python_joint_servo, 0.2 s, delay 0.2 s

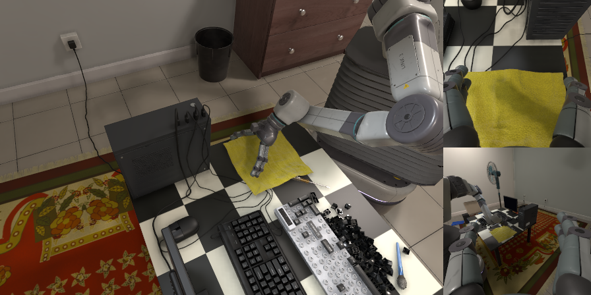R joints 74 20 -15 102 117 -86 45, 651 -38 489, -28 96 -7, 96 28 3, 126, tips 0 -75 146, 12 74 147, -12 74 147. L joints -44 60 11 129 -14 -66 -153, 383 548 52, 33 56 -76, 83 -55 -4, 126, tips 0 87 138, 12 -85 140, -12 -85 140. Torso joints 6. Camera 170 1085 839, 29 -53 -80, -84 -54 5
right.servo_j([1.289, 0.356, -0.259, 1.775, 2.046, -1.507, 0.794])
right.gripper.move(0.126)
right.move_thumb(0.000, -0.075, 0.146)
right.move_index(0.012, 0.074, 0.147)
right.move_middle(-0.012, 0.074, 0.147)
left.servo_j([-0.765, 1.044, 0.193, 2.259, -0.238, -1.147, -2.674])
left.gripper.move(0.126)
left.move_thumb(0.000, 0.087, 0.138)
left.move_index(0.012, -0.085, 0.140)
left.move_middle(-0.012, -0.085, 0.140)
torso.move(0.006)

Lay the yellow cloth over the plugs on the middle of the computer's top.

right.servo_j([1.288, 0.356, -0.258, 1.776, 2.046, -1.507, 0.794])
left.servo_j([-0.669, 1.089, 0.062, 2.174, -0.255, -1.122, -2.607])
left.move_thumb(0.000, 0.087, 0.139)
